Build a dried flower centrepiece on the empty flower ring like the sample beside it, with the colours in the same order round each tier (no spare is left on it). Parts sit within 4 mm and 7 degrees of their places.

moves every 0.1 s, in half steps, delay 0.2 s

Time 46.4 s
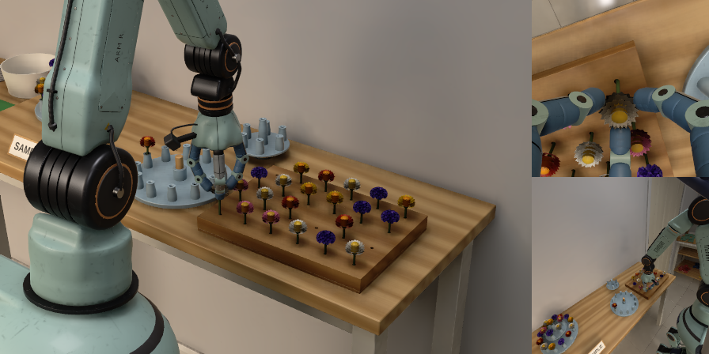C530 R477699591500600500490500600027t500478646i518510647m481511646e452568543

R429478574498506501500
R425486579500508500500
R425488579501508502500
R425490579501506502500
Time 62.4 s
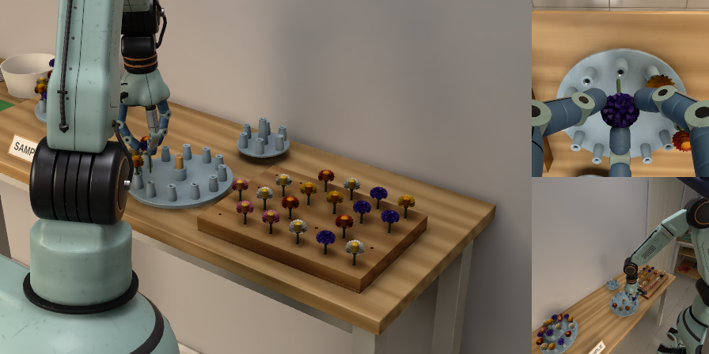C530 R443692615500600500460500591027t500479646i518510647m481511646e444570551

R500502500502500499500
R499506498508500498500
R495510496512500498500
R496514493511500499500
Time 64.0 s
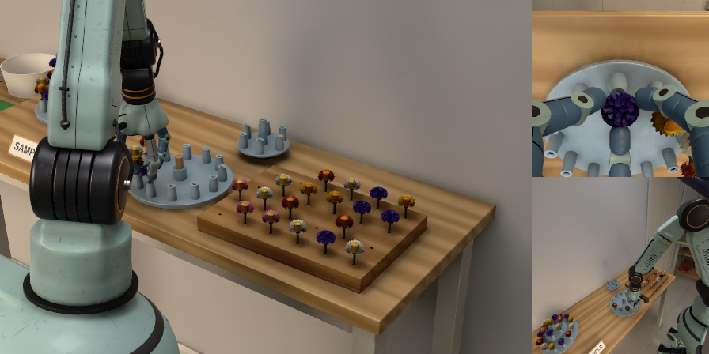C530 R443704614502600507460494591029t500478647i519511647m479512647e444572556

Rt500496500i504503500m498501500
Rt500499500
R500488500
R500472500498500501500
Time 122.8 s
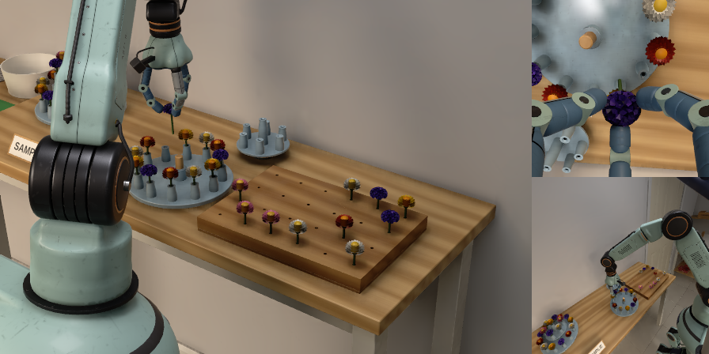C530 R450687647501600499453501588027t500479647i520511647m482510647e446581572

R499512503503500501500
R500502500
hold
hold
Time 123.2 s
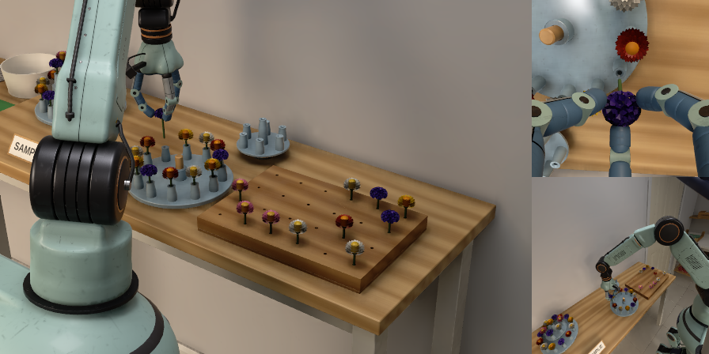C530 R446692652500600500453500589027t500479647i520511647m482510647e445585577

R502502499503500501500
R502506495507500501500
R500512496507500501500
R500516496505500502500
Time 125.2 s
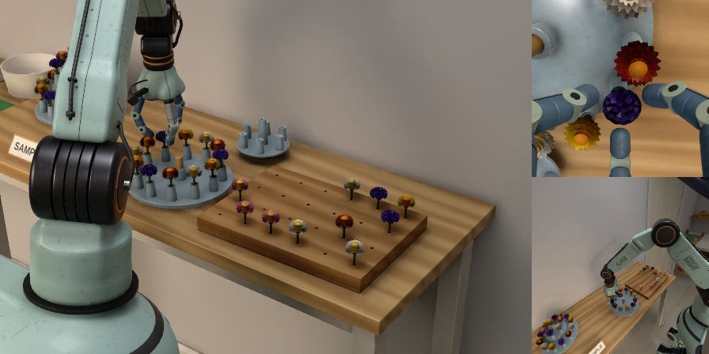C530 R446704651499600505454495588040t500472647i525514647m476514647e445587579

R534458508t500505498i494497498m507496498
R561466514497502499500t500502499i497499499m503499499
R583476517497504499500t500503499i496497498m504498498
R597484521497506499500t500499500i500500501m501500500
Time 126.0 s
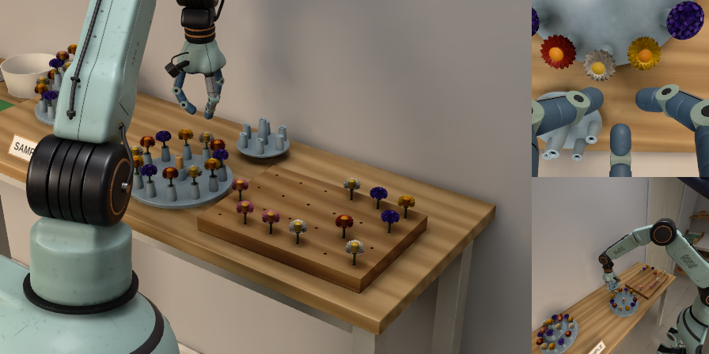C530 R469692657499600502457498590029t500476645i519511645m482511645e454590580

R592496521499506498500t500499501i503502502m497502502
R571508515499504498500i502501501
R543520510
R519518505499502498500
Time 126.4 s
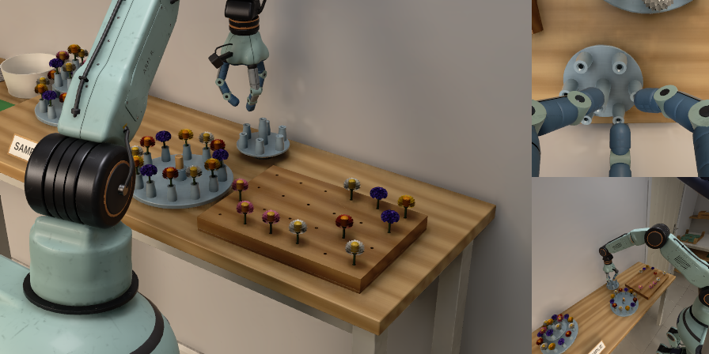C530 R490691662499600501461499592028t500477646i519511645m482510645e463598584

R505508502
hold
hold
R500506500
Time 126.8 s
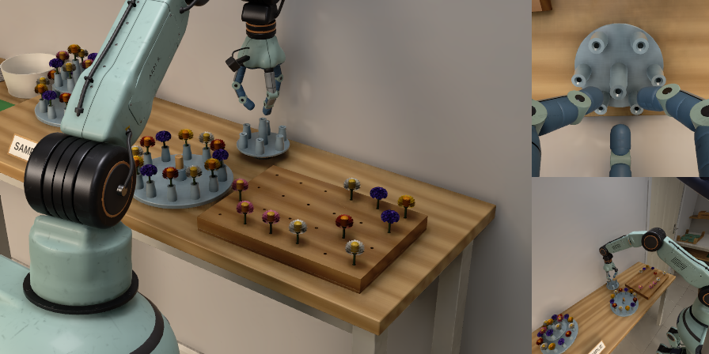C530 R496694663500600500463500593031t500476646i521512646m480512647e466602587

R499512498
R501514497
R501516497
R500524500
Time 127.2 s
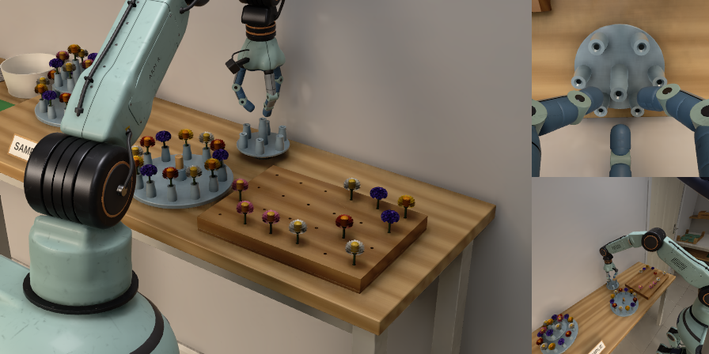C530 R496695663500600500463500593031t500476647i521512646m480512647e466602587

R500534500
R500542500
R500546500
R500544500
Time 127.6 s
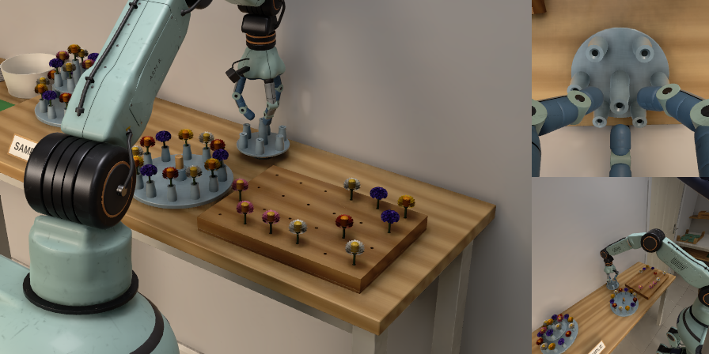C530 R496700663500600500463500593031t500476647i521512646m480512647e466604588

R500538500m501500500
R500530500t500504499i495497498m505497498
R500520500t500503500i498499500m502499500
Rt500504499i495497498m506496498
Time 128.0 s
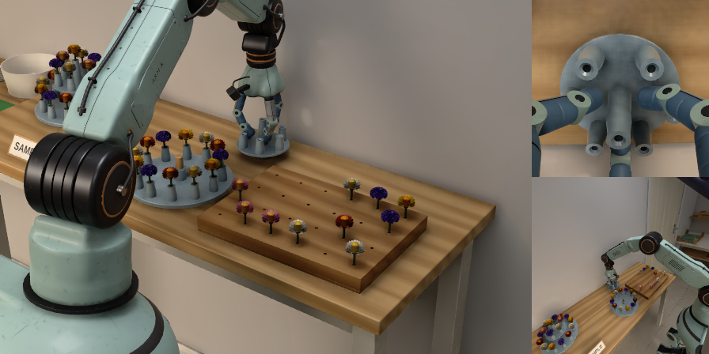C530 R496710663500600500463500593031t500476647i521512646m480512647e467608590

R500502500t500499501i501501501m499500501
Rt500504499i496498499m505497498
R500502500t500503500i499499501m502499501
Rt500504500i498499501
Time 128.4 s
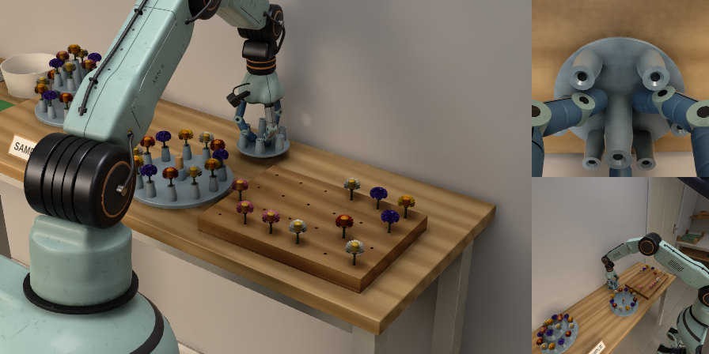C530 R496712663500600500463500593024t500479646i517510646m484509646e468609591

Rt500498501i498499501m498501501
Ri497498500
Ri496498500
Ri498499500
Rt500505498i495497497m506497497
Rt500510496i490494494m512493494
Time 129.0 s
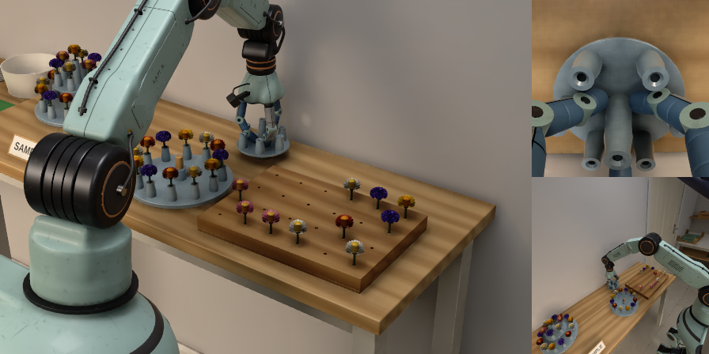C530 R496712663500600500463500593021t500480647i514508647m484509647e468609591

Rt500514494i485491491m516491491
Rt500508497i490494495m510494496
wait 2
R500488500m509494495
R500474500
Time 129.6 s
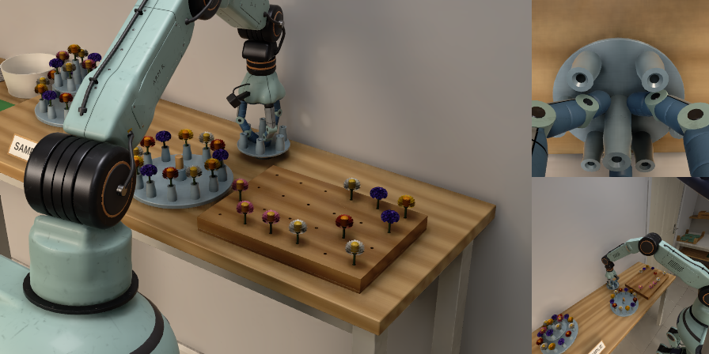C530 R496713663500600500463500593016t500482646i513507646m487508646e468609591

R497450499t500509496i490494494m510494494
R492428493t500510495i488493493m512493493
R477416483500498500500t500511495i487492492m513492492
R462416473498496501500t500512494i486492491m514492491
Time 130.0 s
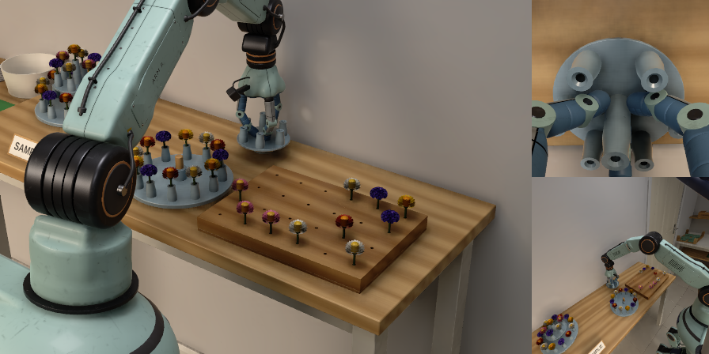C530 R496707663500600500463500593016t500482646i513507646m487508646e467607589

R443430461m514492492
R430450450500498500500
R421472441500496500500
R415490440
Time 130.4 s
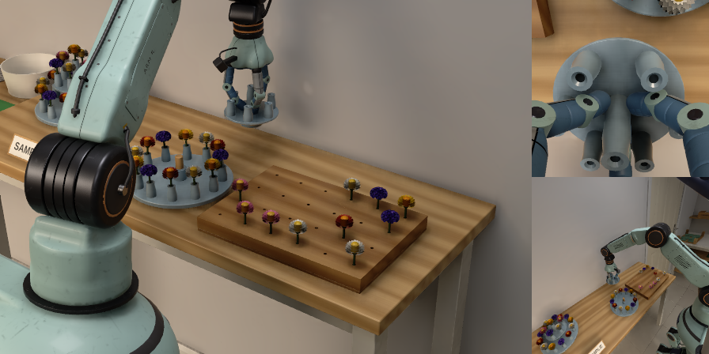C530 R488691657500600500461500592015t500483646i512507645m487508645e462594581

R415500440498498501500
R416502441498496501500
R422506443
R429512448499498503500
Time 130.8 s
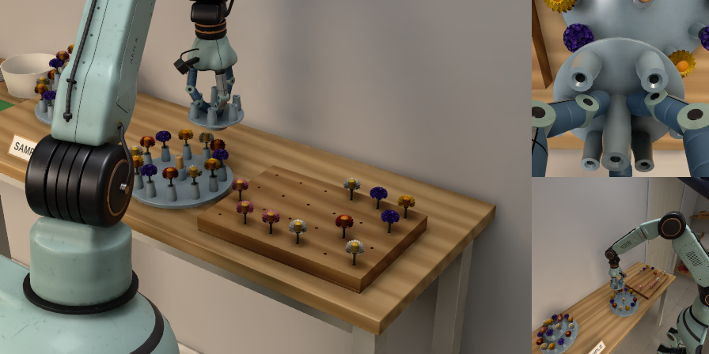C530 R471687644501600500459500591015t500483646i512507645m487508645e453581570

R451522466
R475526484
R493518495
hold
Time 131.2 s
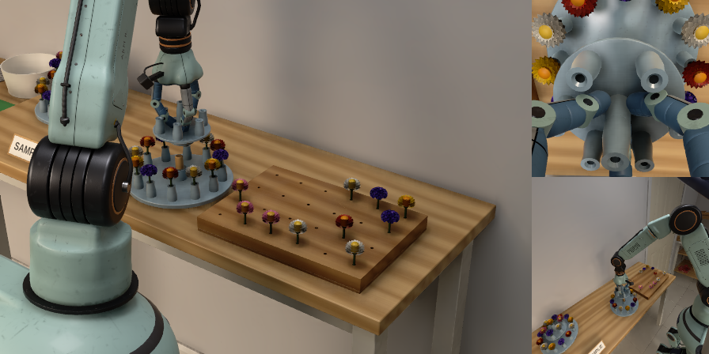C530 R456690633500600500458500591015t500483646i512507645m487508645e448576563

hold
R500498500
R500500500
R498504501499498498500
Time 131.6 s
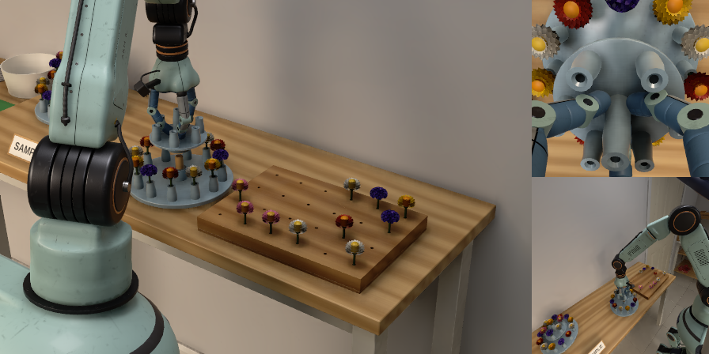C530 R455693632500600500458500591015t500483646i512507645m487508645e448576564

R497508499500498496500
R497508499500500496500
R497508499500500496500
R498510501
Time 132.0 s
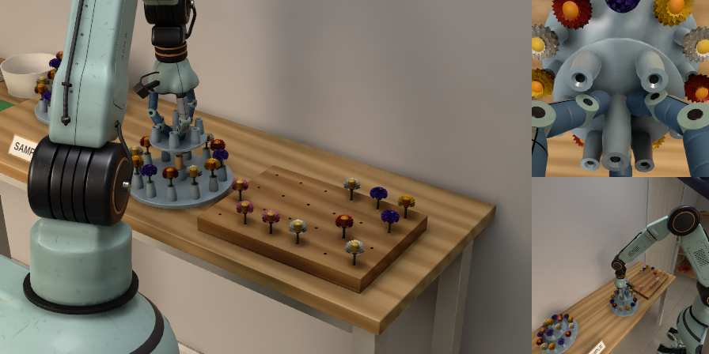C530 R455694632501600500457501590015t500483646i512507645m487508645e448577564

R500510500
R500510500
R500510500
R500510500
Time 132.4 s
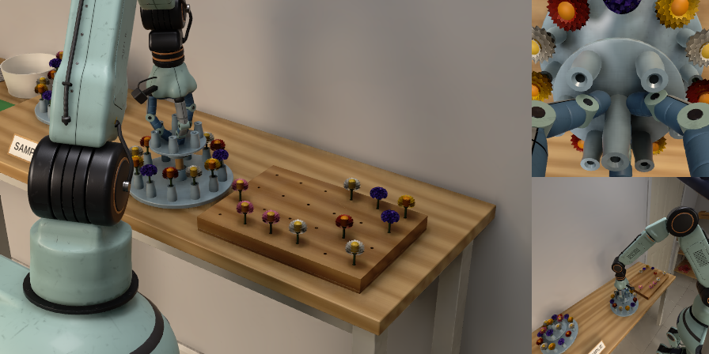C530 R455696632503600499457502590015t500483646i512507645m487508645e447578566

R500508500
R500508500
R499510498
R499510498
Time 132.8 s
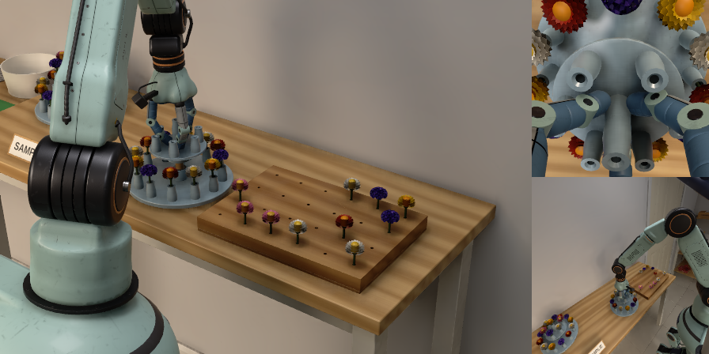C530 R455699632503600499457502590015t500483646i512507645m487508645e448579567

R500510500i487492493
R500510500
R500508500
R500508500
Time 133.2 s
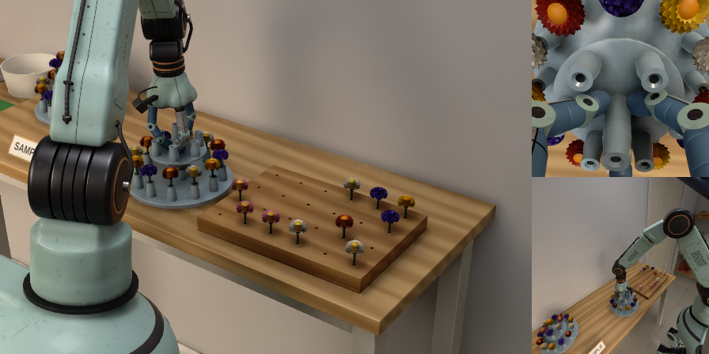C530 R455701632503600499457502590015t500483646i512507646m487508645e448579568

R500510500
R500498500
hold
hold
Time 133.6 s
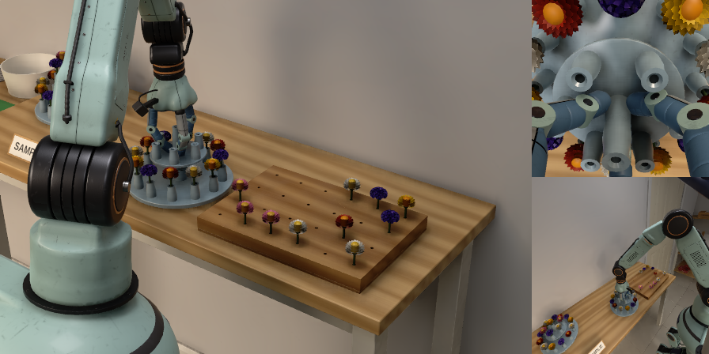C530 R455702632503600500457502590015t500483646i512507645m487508645e448580569

hold
hold
hold
R500498500t500509496i489494494m511493494
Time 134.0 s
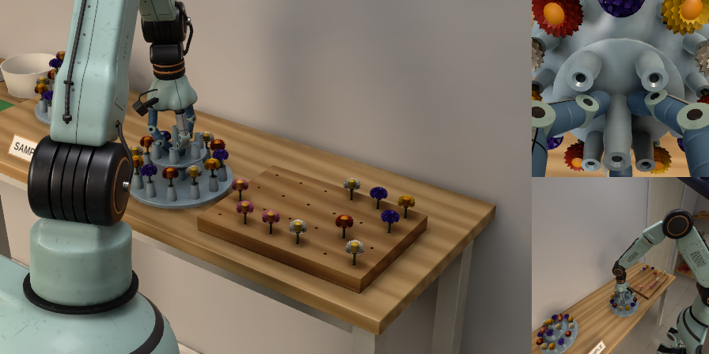C530 R455702632503600499457502590015t500483646i512507646m487508645e448580569

Rt500504499i496498498m504497498
Rt500499500i501500500m499500500
Rt500497500i503501500m498502500
Rt500495500i504502500m496502500
Rm497502500
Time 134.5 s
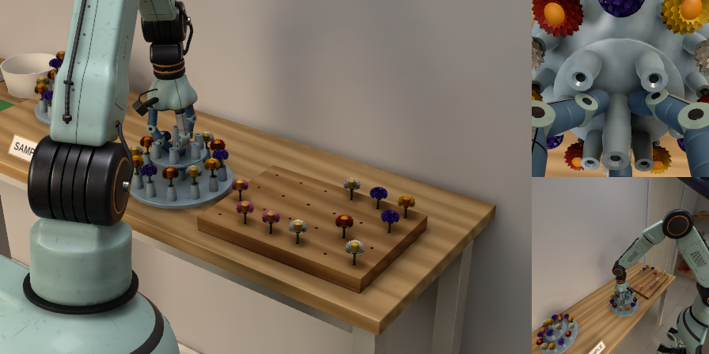C530 R455702632503600499457502590018t500481646i514508646m486509646e448580569

Rt500498500i505503500m497502500
R500486500m497502500
R500468500t500499500i504503500m497502500
R502442499t500495500i505503500m494503500
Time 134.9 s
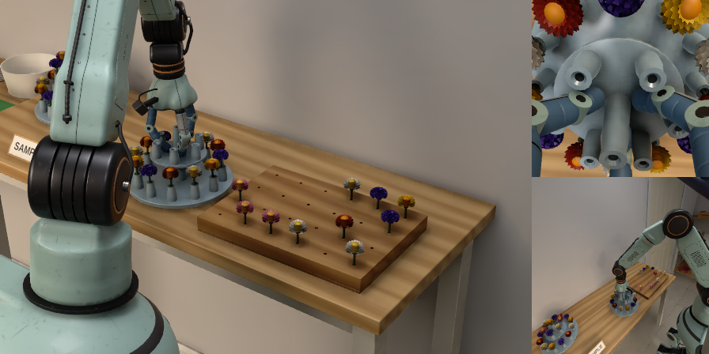C530 R455701632503600499457502590027t500477646i518510646m482511646e448580569

R503420496i504503501m495502501
R516424484
R536444466499500503500
R556474445
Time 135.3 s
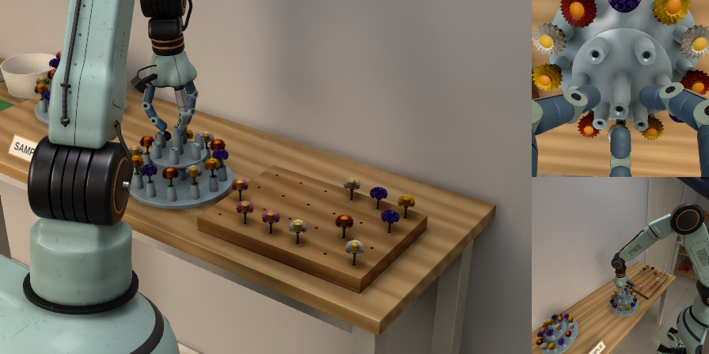C530 R455687632503600500457501590038t500473646i523513646m477514646e447575562

R570502433i501500500
R574522428500502500500
R574530428
R574534431
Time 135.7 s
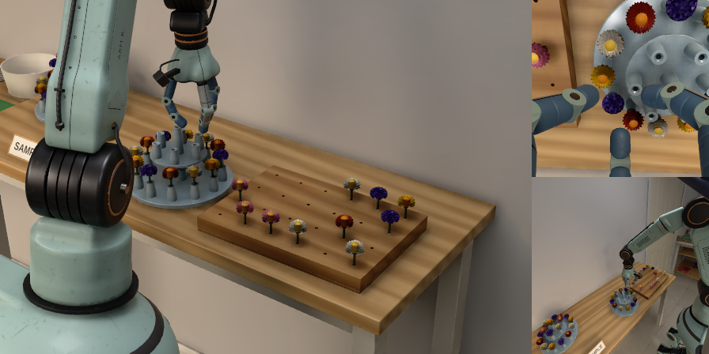C530 R468684620501600500457501590039t500472646i524514647m476514647e449571552

R569538436498500501500
R550538451
R530538472
R512526489
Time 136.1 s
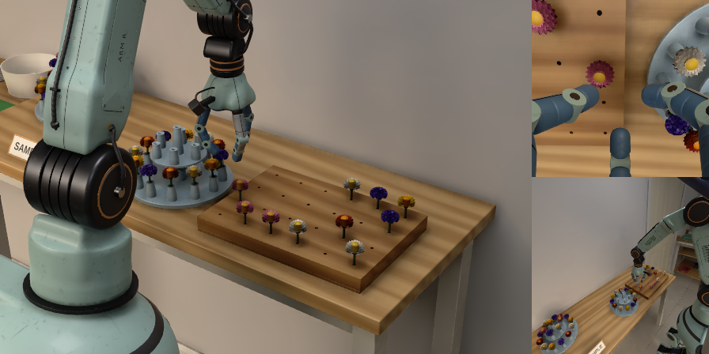C530 R485692604500600500458500591039t500472646i524514647m476514647e454570548

R503510496500500500500
hold
hold
R500510500
